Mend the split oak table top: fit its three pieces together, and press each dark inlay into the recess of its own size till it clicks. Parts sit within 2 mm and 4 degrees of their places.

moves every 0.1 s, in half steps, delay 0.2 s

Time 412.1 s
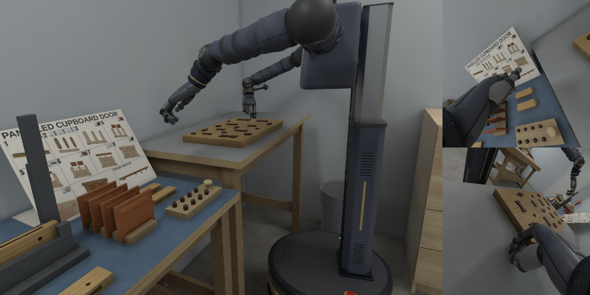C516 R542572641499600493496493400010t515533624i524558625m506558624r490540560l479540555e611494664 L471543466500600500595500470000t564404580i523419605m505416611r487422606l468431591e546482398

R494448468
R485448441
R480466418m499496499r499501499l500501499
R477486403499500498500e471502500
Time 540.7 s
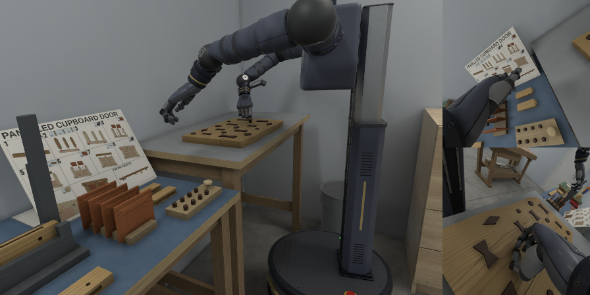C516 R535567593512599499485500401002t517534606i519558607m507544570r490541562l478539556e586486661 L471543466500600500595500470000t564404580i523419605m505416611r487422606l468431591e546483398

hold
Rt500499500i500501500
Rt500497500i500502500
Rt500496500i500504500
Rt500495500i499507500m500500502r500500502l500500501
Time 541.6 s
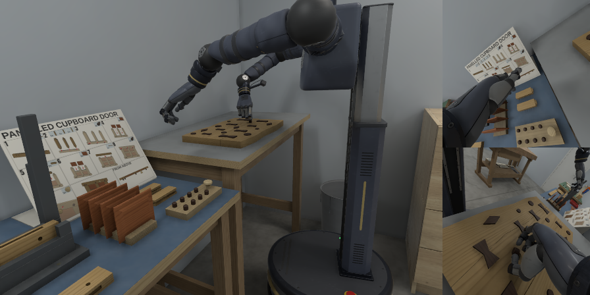C516 R535567593512599499485500401012t517528606i518565607m507544573r490541564l478539558e586486661 L471543466500600500595500470000t564404580i523419605m505416611r487422606l468431591e546483398

R500498500t500500501r500499501
R500492500r500499501
R500488500
R503480501e503488501
R503474501e507484503
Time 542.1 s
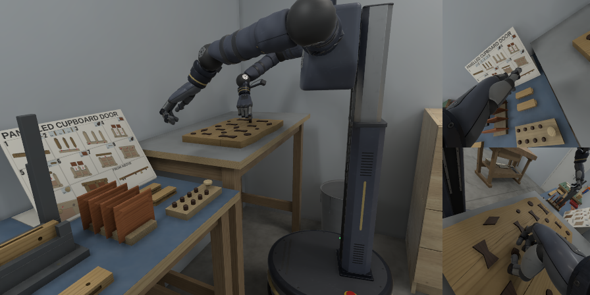C516 R535566593512599499485500401013t517527607i518566608m507544574r491540566l479539559e586485661 L470543466500600500595500470000t564404580i523419605m505416611r487422606l468431591e546483398

R500474500e507488503
R500478500e503492501
R500486500
hold
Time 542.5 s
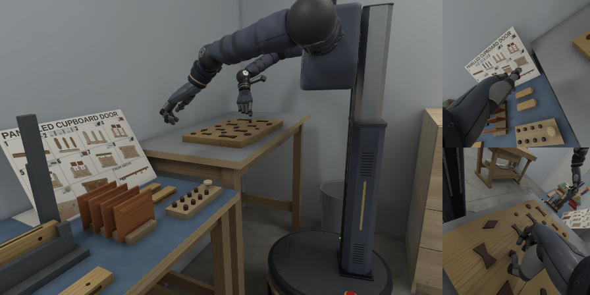C516 R535561593512599499485500401013t517527607i518566608m507544574r491540566l479539559e587483661 L471543466500600500595500470000t564404580i523419605m505416611r487422606l468431591e546483398

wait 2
Rt501498504i499504506
Rt500488513i497516515
Rt500473517i497530516
Rt499466511i499532507
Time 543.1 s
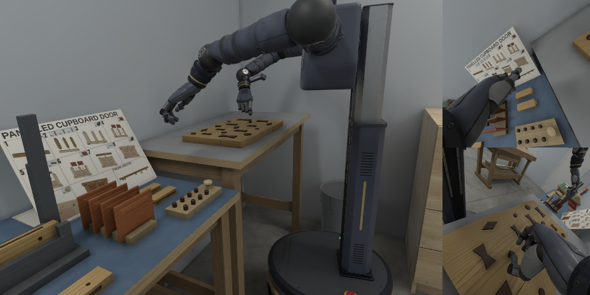C516 R535560593512599499485500401016t518526610i517569613m507544574r491540566l479539559e588482661 L470543466500600500595500470000t564404580i523419605m505416611r487422606l468431591e546483398

Rt499474503i501520500
Rt498487498i501509498
hold
hold
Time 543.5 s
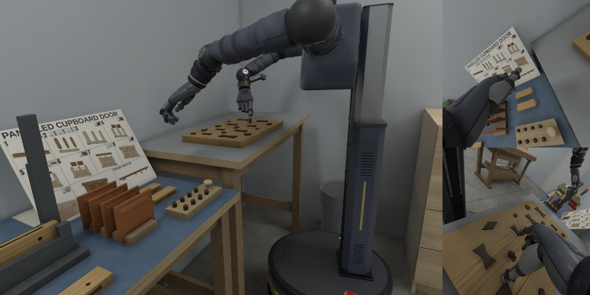C516 R535560593512599499485500401069t517490624i515605624m507544574r491540566l479539559e588482661 L471543466500600500595500470000t564404580i523419605m505416611r487422606l468431591e546483398

hold
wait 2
R502500499501500509500t500514502i500492501
R504498499502498521500t500518502i500488501
R506498501503498529500t500516501i500490500
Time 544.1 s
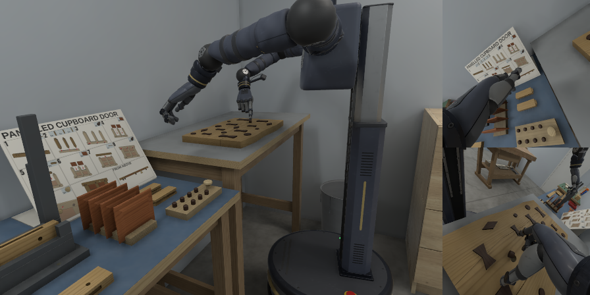C516 R535560593512599499485500401070t516488623i515603625m507544574r491540566l479539559e588482661 L471543466500600500595500470000t564404580i523419605m505416611r487422606l468431591e546483398

R507498500503498534500t499512500
R507500500504498536500t500513500i500493499
R507502500505496537500t500514500i500489500
R506502498504496538500t500511500i500489500
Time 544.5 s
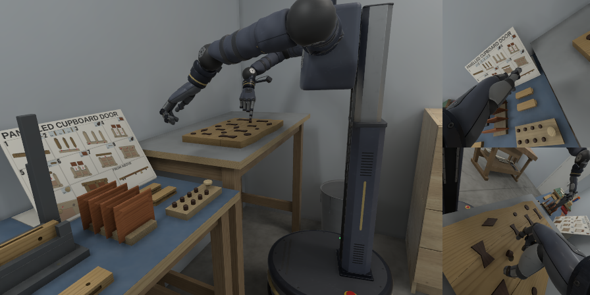C516 R535560593492600501487500401044t515507625i515590626m507544574r491540566l479539559e596482663 L471543466500600500595500470000t564404580i523419605m505416611r487422606l468431591e546483398

R506500498502498537500t500508500i500488500
R507500500502498537500t500501500i500489500
R507502500502496537500t500502500i500494500
R507502500504496536500
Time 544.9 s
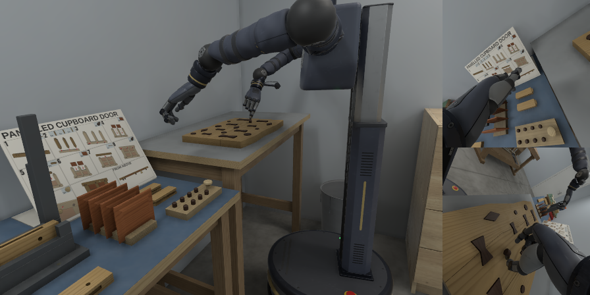C516 R535560593465593503489499401023t515522625i515577626m507544574r491540566l479539559e607484665 L470543466500600500595500470000t564404580i523419605m505416611r487422606l468431591e546483398

R506502498504498536500t500507499i500495499m500500498r499500498l500500499
R504502499501498535500t500502499i500497499m499500500r499500500l500500501
R504502499502496532500i500499500l500500501
R504504502501498528500t500498500i500502500r500500501
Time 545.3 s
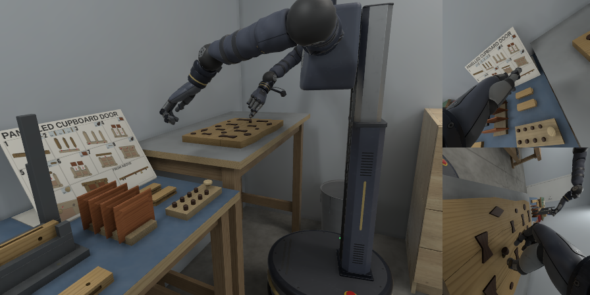C516 R536560593440580505491499400017t515525624i515570625m507544573r490540566l479539559e616486665 L471543466500600500595500470000t564404580i523419605m505416611r487422606l468431591e546483398

R503502501503498522500m500500501
R503508501502498513500
R502516499
R500522500
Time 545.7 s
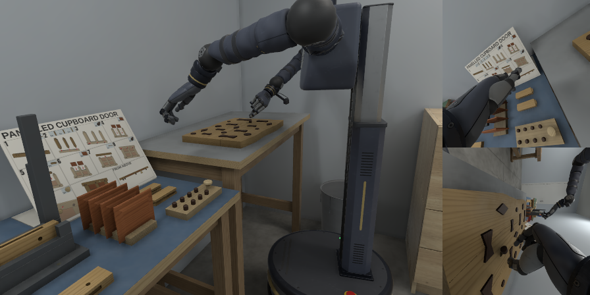C516 R536559593425566504493499400016t515525624i516569625m506544574r490540566l479539560e623489664 L471543466500600500595500470000t564404580i523419605m505416611r487422606l468431591e546483398

R498520501
R498516501
R501512502
hold
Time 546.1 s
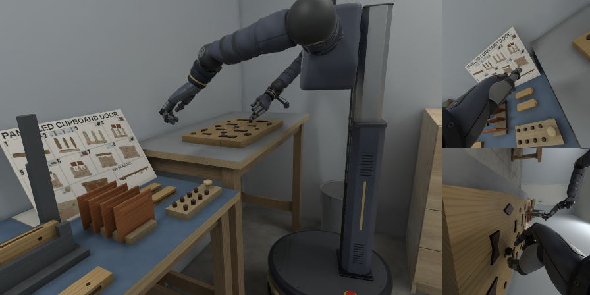C516 R536563593424564503494498400017t515525624i516569625m506544574r490540566l479539560e623493663 L470543466500600500595500470000t564404580i523419605m505416611r487422606l468431591e546483398

R500502500
hold
hold
R500502500
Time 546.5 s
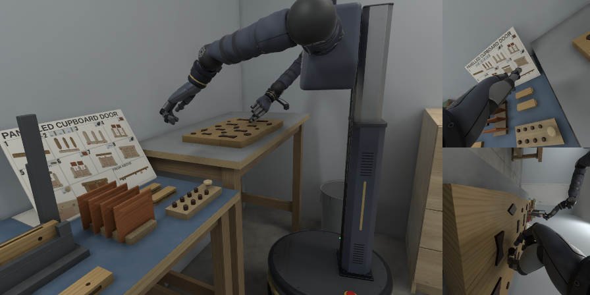C516 R536565593424564504494498400017t515525624i516569625m506544574r490540566l479539560e623494663 L471543466500600500595500470000t564404580i523419605m505416611r487422606l468431591e546483398

R500504500
R500504500
R500504500
hold
hold
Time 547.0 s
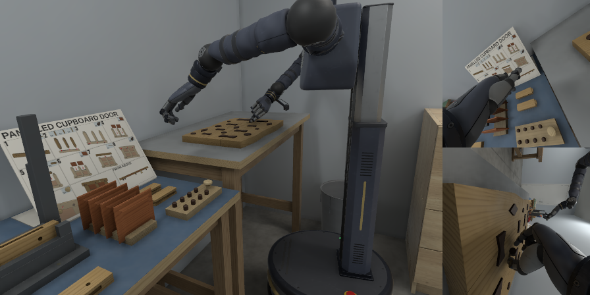C516 R536566593424564504494499400017t515525624i516569625m506544574r490540566l479539560e623494663 L471543466500600500595500470000t564404580i523419605m505416611r487422606l468431591e546483398

hold
Rt500507500i500494500
Rt500501500i499500500
Rt500505499i500495499m500500498r500500498l500500498
Rt500503500i500496500m500499500r500501500l501500500
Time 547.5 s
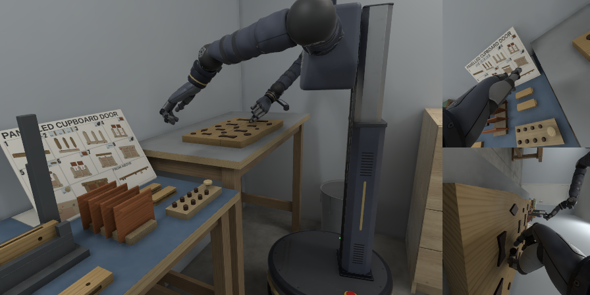C516 R536566593424564504494499400012t515528624i516567625m506544574r490540566l479539560e623495663 L471543466500600500595500470000t564404580i523419605m505416611r487422606l468431591e546483398

Rt500502501i500497501m500500501r500500501
Rt500502501i500498501m500500501r500500501l500500501
Rt500503500i500496500
Rt500504499i500495499m500500499r500500499l500500499
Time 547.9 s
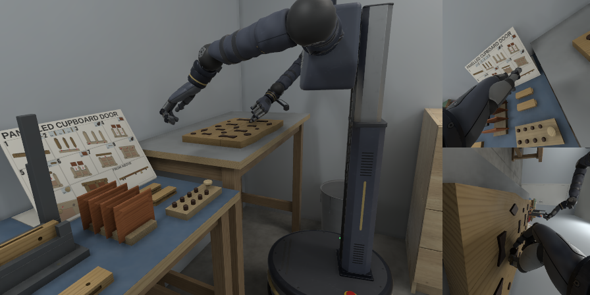C516 R536566593424564504494499400008t515530624i515564626m506543574r490540566l479539560e623494663 L471543466500600500595500470000t564404580i523419605m505416611r487422606l468431591e546483398

Rt500507498i501492498m500500497r500500497l500500497
Rl501500497
Rt500507498i501493498m500500497r500500497
Rm500500497r500500497l501501498
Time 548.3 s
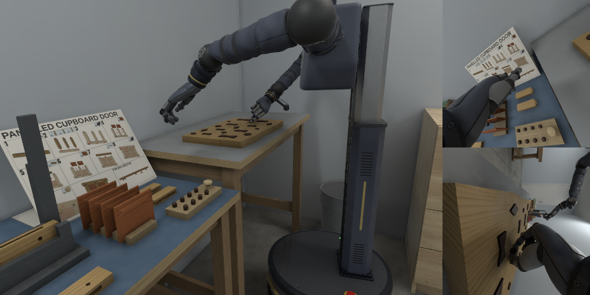C516 R536566593424564504494499400005t515532624i516561625m506543572r490540564l479539558e623494663 L471543466500600500595500470000t564404580i523419605m505416611r487422606l468431591e546483398

Rm500500497l500500498
Rm500500497r500500497l500500498
Rm500500497l500500498
R500498500
R500494500m500500497r500501498l500501498
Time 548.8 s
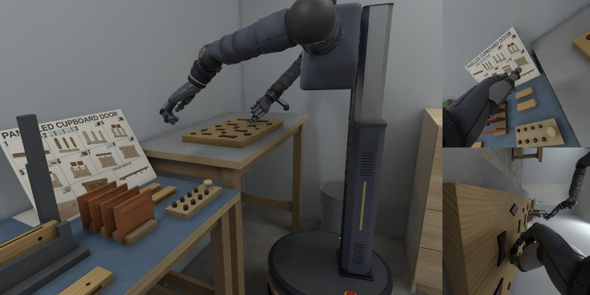C516 R536566593424564504494499400005t515533624i515561625m506544568r490540560l479540555e623494663 L471543466500600500595500470000t564404580i523419605m505416611r487422606l468431591e546483398

R499490498501500497500
R497488499501502490500
R496488501500502486500m500501499r500502499
R491490501498502479500
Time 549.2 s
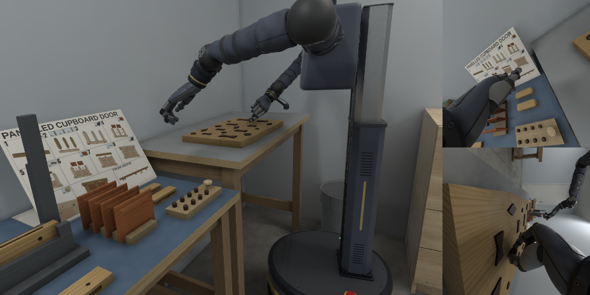C516 R536565593425566504494499400005t515533624i515561625m506544565r490541558l478541552e623493663 L471543466500600500595500470000t564404580i523419605m505416611r487422606l468431591e546483398

R489492502497504473500e463476505
R488492503497506471500
R488492503495506463500
R483492504493508452500
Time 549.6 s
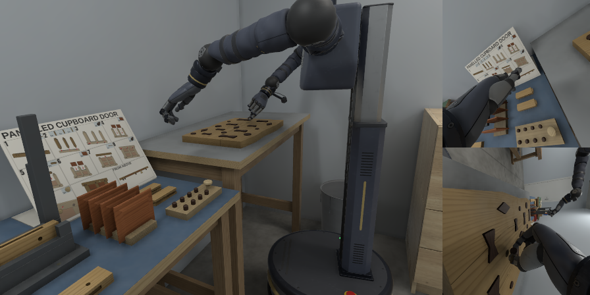C516 R535563594437578505491499400005t515533624i515561625m506545564r490542557l478541552e616488664 L470543466500600500595500470000t564404580i523419605m505416611r487422606l468431591e546483398

R479492504493510445500
R476494504490510437500
R474496505487510432500
R474500505486512431500
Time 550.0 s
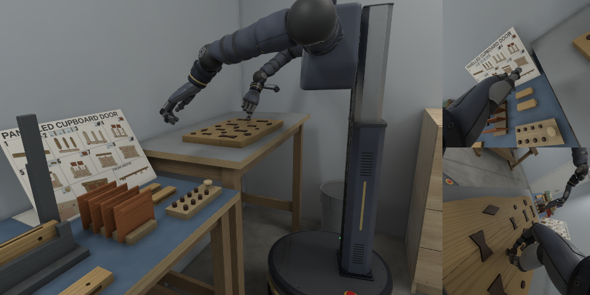C516 R532562595470595504484499401005t515533624i515561625m506545564r490542557l478541552e603482664 L471543466500600500595500470000t564404580i523419605m505416611r487422606l468431591e546483398

R474502505486512431500
R476506506483512434500e413516469
R477508505484510439500
R480510506485508448500
